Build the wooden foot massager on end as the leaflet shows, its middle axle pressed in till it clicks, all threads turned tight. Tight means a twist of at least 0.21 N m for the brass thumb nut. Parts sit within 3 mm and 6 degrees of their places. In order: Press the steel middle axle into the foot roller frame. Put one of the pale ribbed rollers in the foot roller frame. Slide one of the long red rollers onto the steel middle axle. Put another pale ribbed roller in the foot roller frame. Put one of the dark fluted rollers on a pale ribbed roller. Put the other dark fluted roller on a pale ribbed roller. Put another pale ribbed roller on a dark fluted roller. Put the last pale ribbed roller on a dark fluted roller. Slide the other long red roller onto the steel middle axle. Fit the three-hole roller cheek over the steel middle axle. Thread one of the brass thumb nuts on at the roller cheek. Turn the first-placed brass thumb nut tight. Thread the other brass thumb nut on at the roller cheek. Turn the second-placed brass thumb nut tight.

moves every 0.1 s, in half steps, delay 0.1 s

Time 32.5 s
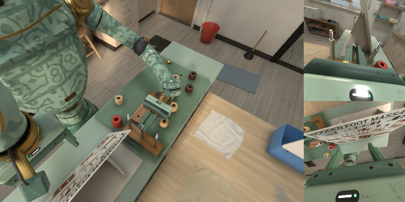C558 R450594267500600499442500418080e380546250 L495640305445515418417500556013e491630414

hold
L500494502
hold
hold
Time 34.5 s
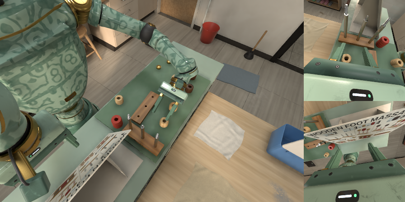C558 R450594267500600499442500418080e380545250 L515645323456562435417500556053e499616420

L541528526542500471500
L527516517527500480500
hold
L503500503
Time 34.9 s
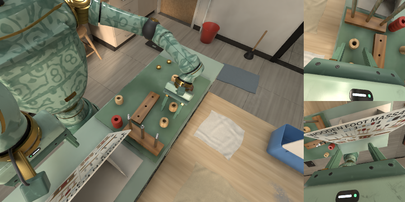C558 R450594267500600499442500418080e380545250 L523650328469584454417500556053e502607415

L500500500500500498500
hold
hold
hold
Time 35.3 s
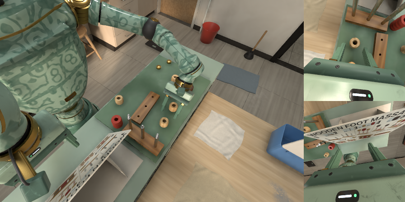C558 R450594267500600499442500418080e380545250 L523651328470584455417500556053e502607415

L498498501
L496504499
L494516492
L487536485
L481554477
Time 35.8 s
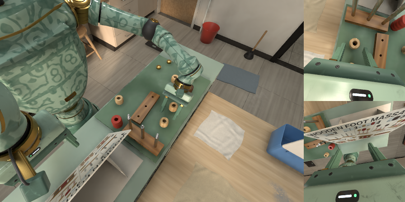C558 R450594267500600499442500418080e380545250 L522653327470584455417500556053e502608414

L481558477
L486544482
L490526489
hold
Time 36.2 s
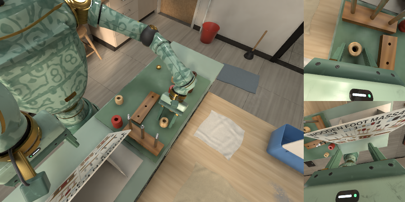C558 R450594267500600499442500418080e380545250 L519663323470584455417500556053e500613411

L498502500
hold
hold
L500500502500500500460
L500500502500500500460
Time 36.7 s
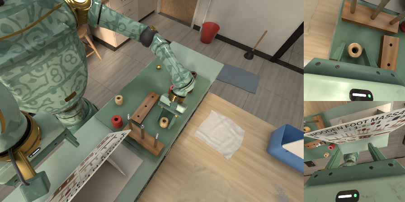C558 R450594267500600499442500418080e380545250 L519664323470584455417500556051e500614410

L500498500500500500462
L500498500
L500492500
L500482502
L499460498
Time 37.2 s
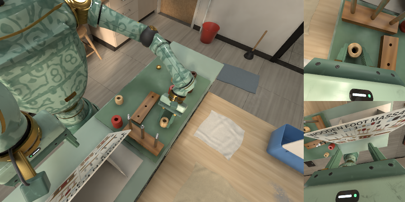C558 R450594267500600499442500418080e380545250 L519664323470584455417500556038e500613410

L496436491
L495416478
L493410468
L493406461
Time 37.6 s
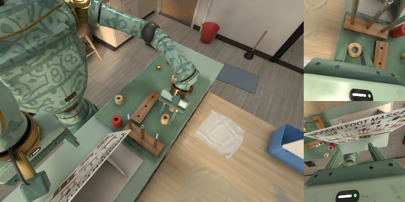C558 R450594267500600499442500418080e380545250 L518652321470584455417500556038e502608409

L493404459
L493408461
L492414463
L495430470
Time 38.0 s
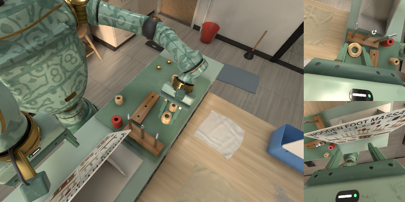C558 R450594267500600499442500418080e380545250 L517631311470584455417500556038e504598401

L495452478
L497474489
hold
hold
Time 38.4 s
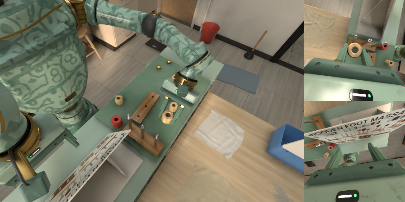C558 R450594267500600499442500418080e380545250 L517622307470584455417500556038e503591396

hold
L492498492
L482498479
L471498460
L463502448
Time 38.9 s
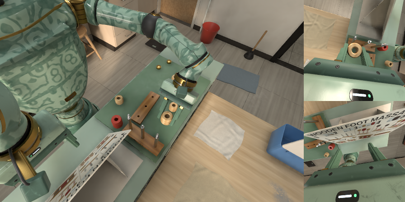C558 R450594267500600499442500418080e380545250 L515622305470584455417500556038e503591394

L466512453500500500500
L476524470
L489540485
L497554497
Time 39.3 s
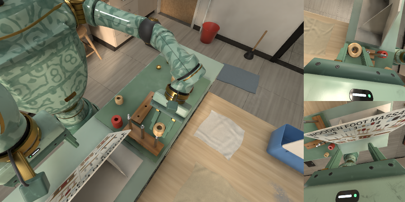C558 R450594267500600499442500418080e380545250 L509624296470584455417500556038e501592387

L498566500
L500574500
L500586500
L500594500
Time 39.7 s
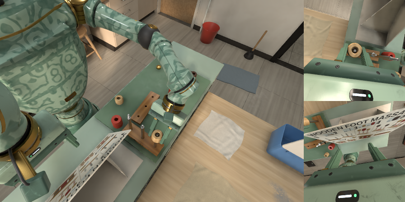C558 R450594267500600499442500418080e380545250 L508638295470584455417500556038e500599387

L500588500
L500572500
L500550500500498500500
L500532502
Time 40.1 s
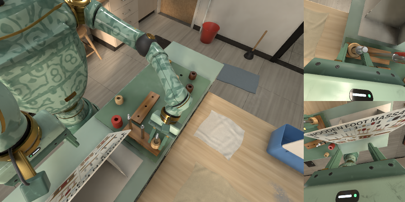C558 R450594267500600499442500418080e380545250 L508656295469584455417500556038e497608386

hold
L498504500
hold
hold
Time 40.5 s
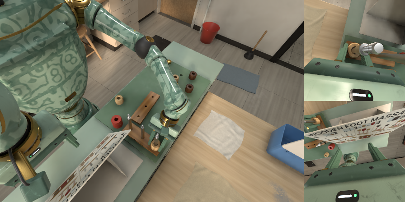C558 R450594267500600499442500418080e380545250 L508660295470584455417500556038e496611386

L500498502500500500510
L500498502500500500508
hold
hold
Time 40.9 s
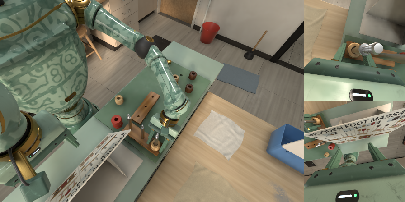C558 R450594267500600499442500418080e380545250 L508660295470584455417500556046e496611386

hold
L506496510
L513492522
L526486539
L529482552
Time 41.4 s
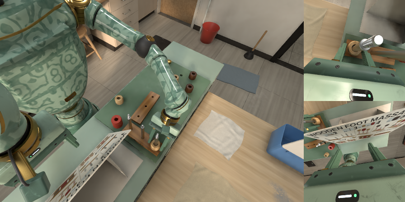C558 R450594267500600500442500418080e380545250 L509660297470584455417500556046e497610388

L510482554498500501500
L482484551498500501513
L449486551498502501500
L424486552497502503500
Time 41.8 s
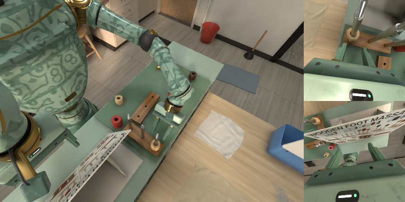C558 R450594267500600500442500418080e380545250 L512656308470583454417500555047e500610400

L411486553497502505500
L409484552495500505500
L407482552494500507500
L406478547492502506500
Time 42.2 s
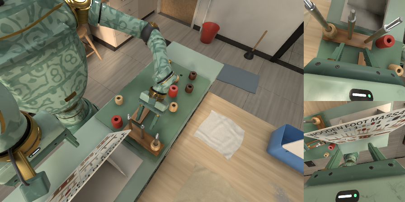C558 R450594267500600500442500418080e380545250 L495653318468581451417501555059e501611416

L412476541492502508500
L422472533492502508500
L441476521492502508500
L462480511
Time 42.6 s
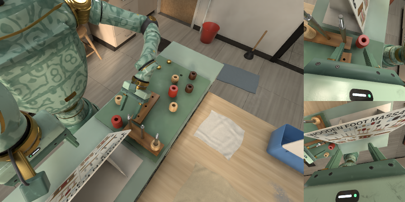C558 R450594267500600500442500418080e380545250 L477648327465577447417501556059e499611428

L481490504497502503500
hold
L498498500500500502500
L500498500
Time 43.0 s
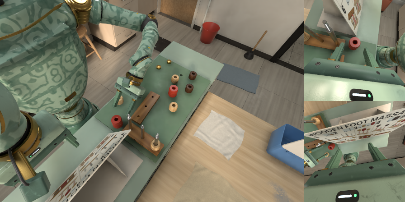C558 R450594267500600500442500418080e380545250 L472646328462575445417500557059e499611430

L498502500
L494512492
L487526485e494526484
L479544474
